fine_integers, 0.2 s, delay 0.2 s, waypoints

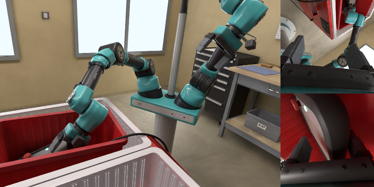R 871 -120 103, 56 -34 -75, -61 45 -65, 79. L 557 292 486, 33 -47 -82, 48 -66 57, 94. Camera 1297 385 618, -83 -40 -38, -46 88 8
87101,-11975,10278,-12141,23502,-8473,7950,55750,29182,48639,24232,7864,2371,9369

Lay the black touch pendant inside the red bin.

86034,-11120,5861,-13044,24943,-5949,9367,55749,29180,48641,24233,7864,2370,9369
